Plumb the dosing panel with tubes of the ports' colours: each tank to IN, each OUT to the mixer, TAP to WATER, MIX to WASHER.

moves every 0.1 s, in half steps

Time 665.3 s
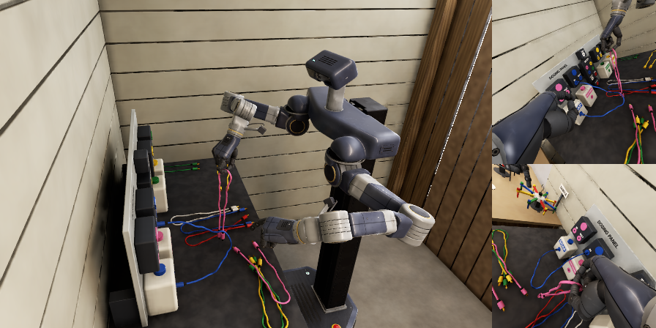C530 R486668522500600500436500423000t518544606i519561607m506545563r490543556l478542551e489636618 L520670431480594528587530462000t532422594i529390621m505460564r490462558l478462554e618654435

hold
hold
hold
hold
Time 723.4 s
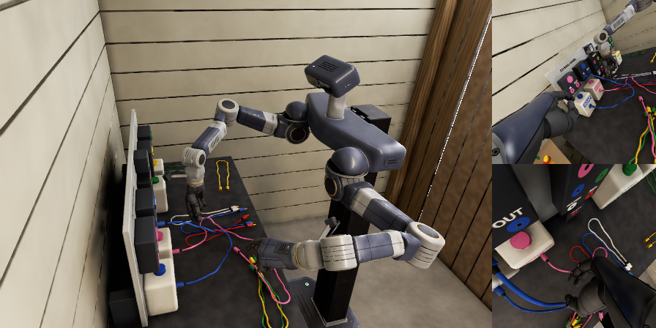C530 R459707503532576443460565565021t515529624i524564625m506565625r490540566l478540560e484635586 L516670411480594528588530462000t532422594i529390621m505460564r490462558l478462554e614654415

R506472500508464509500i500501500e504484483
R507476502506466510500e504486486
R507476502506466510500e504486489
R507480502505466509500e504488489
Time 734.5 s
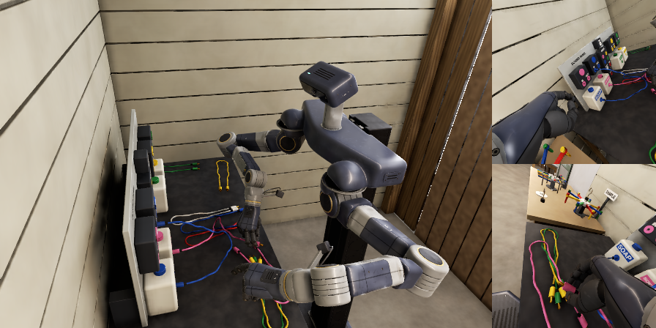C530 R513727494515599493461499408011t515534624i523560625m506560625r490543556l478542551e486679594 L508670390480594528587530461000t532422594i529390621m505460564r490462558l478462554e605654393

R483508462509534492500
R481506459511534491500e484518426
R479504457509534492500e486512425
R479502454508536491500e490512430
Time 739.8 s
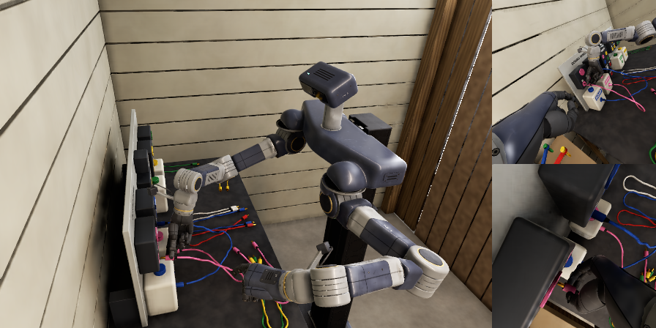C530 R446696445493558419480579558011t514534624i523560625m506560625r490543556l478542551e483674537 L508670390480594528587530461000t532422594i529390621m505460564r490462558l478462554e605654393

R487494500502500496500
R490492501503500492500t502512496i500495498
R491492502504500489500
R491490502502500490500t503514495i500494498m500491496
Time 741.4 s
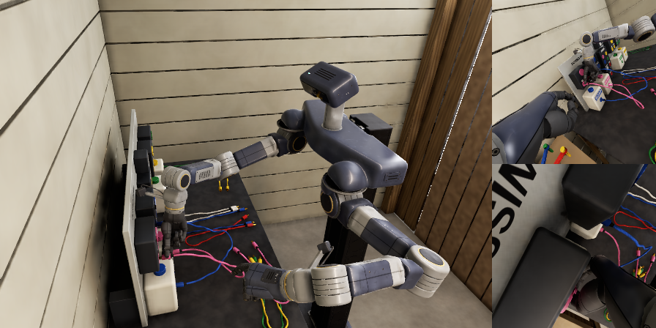C530 R443695444500561421488579561010t513535623i523560624m506560625r490543556l478542551e483667531 L508670390480594528587530461000t532422594i529390621m505460564r490462558l478462554e605654393

R500498503t507521492i499489497m499487494
R507498505501500502500t506519493i499490497m499489495
Rt501506498i500497499m500496498
R504498502t499499500i499501500m500501500
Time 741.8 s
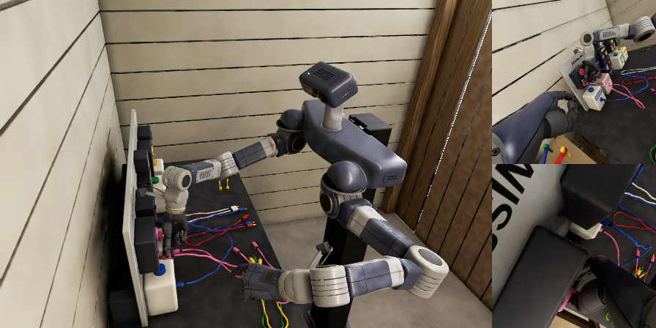C530 R443695445500562421487578561011t514535624i524560625m506560625r490543556l478542551e483668532 L507670390480594528587530461000t532422594i529390621m505460564r490462558l478462554e605654393

Rt499499500i499502500m500502500
R504498505500502500500m500501500
R507498505500506497500
R512500505502512496500t501498500i501500500m500501500r500498504l500499503
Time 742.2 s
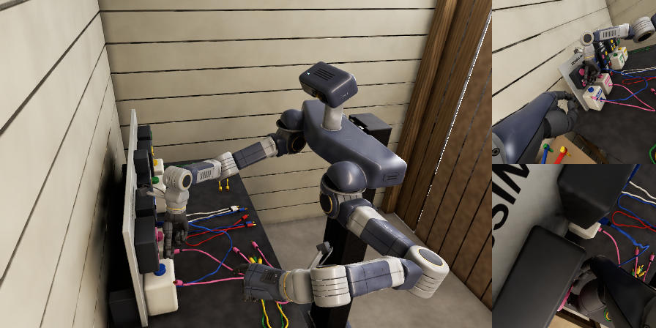C530 R444695445498562421489578561013t513534624i523562625m506562625r490543556l478542551e483668532 L508670390480594528587530461000t532422594i529390621m505460564r490462558l478462554e605654393

R520500504505518493500
R524498506506522492500i501501500r500498507l501498506
R524498506508522491500t501498500r500500504l500499504
R520498504506520492500r500500504l500500503e504488486
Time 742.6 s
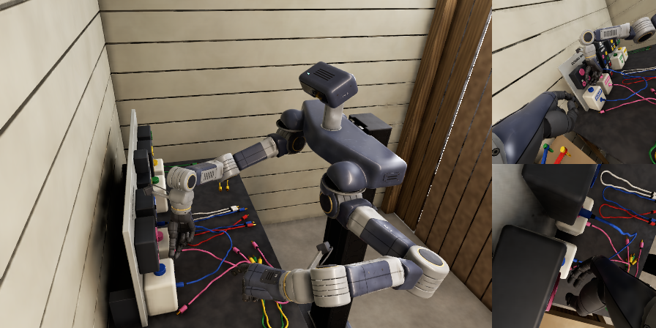C530 R447695445491565424501576565016t514532624i524562625m506563625r490541561l479540555e484668530 L508670390480594528587530461000t532422594i529390621m505460564r490462558l478462554e605654393

R510498502503514495500r500500502l500500502
R504500502503508497500r500500502l501499502
R501500502r500500502l501499502
hold
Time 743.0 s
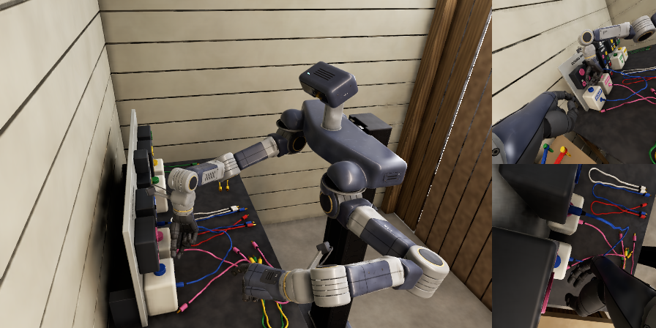C530 R449695445487568428510574567017t515531624i524563625m506563625r490541565l479539559e485666528 L508670390480594528587530461000t532422594i529390621m505460564r490462558l478462554e606654393

Rt500500501r500499501
Rt500502501i500497501m500496501
Rt500504500m500496500
Rt500505500i500496500m500495500
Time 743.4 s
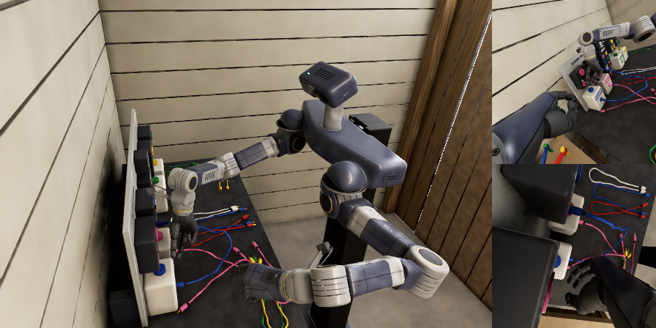C530 R449695445487568428510574567012t515533624i524560626m506559626r490540566l479539559e485666528 L508670390480594528587530461000t532422594i529390621m505460564r490462558l478462554e606654393

Rt500505500i500494500m500494500
Rt500504500i500494500
Rt500504500i500494500m500495500
Rt500504500i500494499m500495499
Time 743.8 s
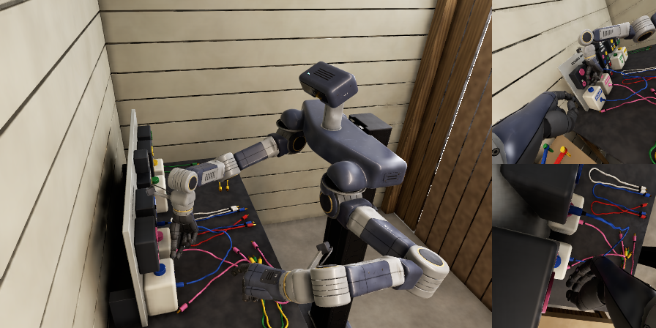C530 R449695445487568428510574567002t515537624i524554626m506554626r490540566l479539559e485666528 L508670390480594528587530461000t532422594i529390621m505460564r490462558l478462554e606654393

Rt500504500
Rt500505500m500498500
Rt500504498i499498499m500498499
Rt501514495i498493498m500493497r500500498l500501498
Rt502516493i497492497m499492495r500500497l501500497
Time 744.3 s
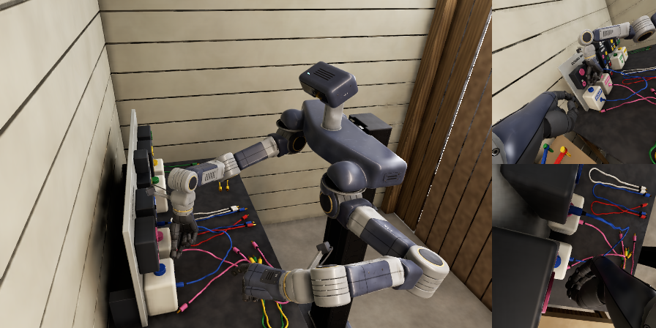C530 R449695445487568428510574567000t515542624i524550625m506550625r490540565l479539559e485666528 L508670390480594528587530461000t532422594i529390621m505460564r490462558l478462554e606654393

Rt501506498i499496499m500497499r500500497l501501497
Rt500502499i500499499m500499499r500500497l501501497
Rm500499500r500500497l500500498
Rr500501498l500500498
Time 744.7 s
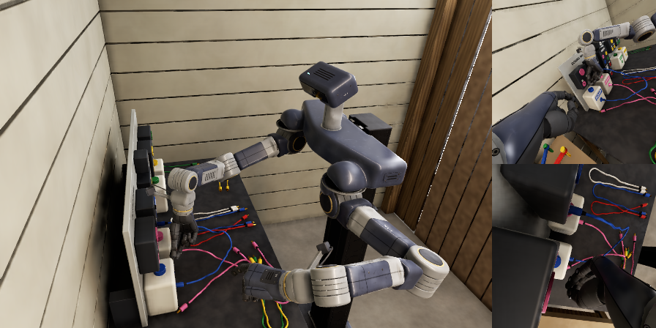C530 R449695445487568428510574567000t515542624i524550625m506550625r490540562l479540555e485666528 L508670390480594528587530461000t532422594i529390621m505460564r490462558l478462554e606654393

Lt500507509i497501501m500500501
Ri499498500m500498499l500501500 Lt498526524i493502502m500499503r500500502
Lt490563532i492503502m501499505r500499504l501500502
Lt488570523i491504502m501498508r500498506l501499504
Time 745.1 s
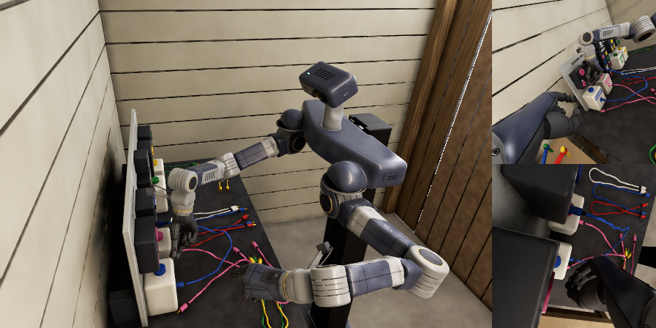C530 R449695445487568428510574567000t515542624i524550625m506550625r490541560l479540554e485666528 L508670390480594528587530461006t530446617i523391623m506459566r490462560l478462555e606654393

Lt486563507i493503501r500498506l501499504
Lt490537497m500498505
Lt494519496i497501500l500499502
hold
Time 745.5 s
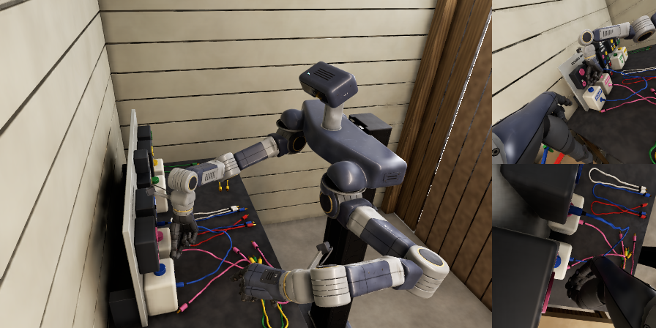C530 R449695445487568428510574567000t515541624i524550625m506550625r490541561l479540555e485666528 L508670390480594528587530461068t516509624i516394624m506457573r490460566l479461559e606654393

R504498505
R508496506500498500500
R515492511502494499500
R523486517506488500500t501502500i500500499m500500499r500500501l500499501
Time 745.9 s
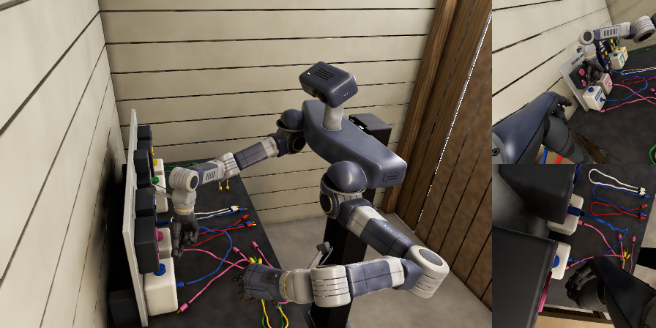C530 R450694446489568428509573568000t515541624i524550625m506550625r490541561l479540555e485667529 L508670390480594528587530461071t515512623i515395624m506457574r490460566l479461560e606654393

R529482525508480501500t500498500i500504500m500504500r500499503l501499503
R530480532511472501500t500496500i501506500m500506500r500499505l500499504
R527480538514468504500i500506500m500506500l500499504
R524480543514468504500t500496500l500500502
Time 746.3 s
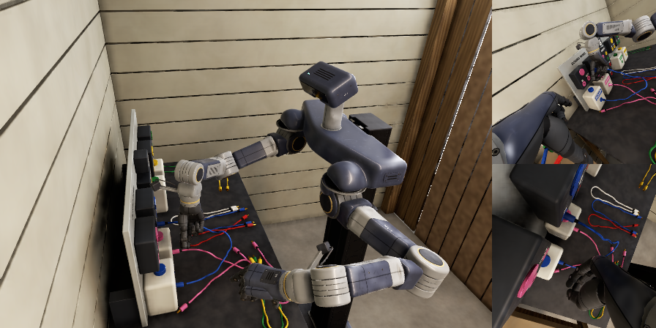C530 R457691452501574433494567574002t515538624i524555625m506555625r490540565l479539558e483666532 L508670390480594528587530461071t515512623i515395624m506457574r490460566l479461560e606654393

R520480548514468504500i500503500m500503500
R520480554515466505500m500502501e486490530
R517480559514466507500t500498501i500502501e478474542
R514482562512466508500i500501500e474462559
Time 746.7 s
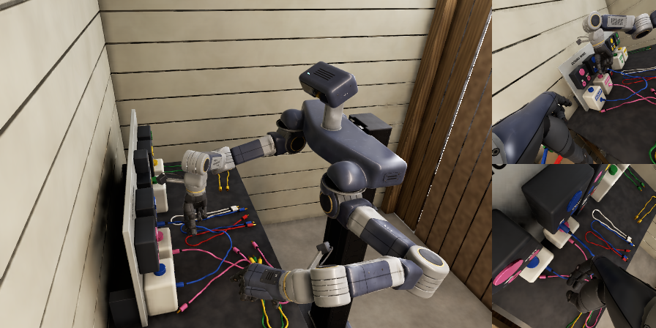C530 R461687462512580441475560576007t515536624i524558625m506558625r490540566l479539559e479663539 L508670390480594528587530461071t515512623i515395624m506457574r490460566l479461560e605654393

R510484567512466508500t500498500i500502500m500501500e475454563
R510484573512466508500i500501500e480458569
R508482577512466508500i500502500m500502500e486464570
R507484579512466508500t500499500
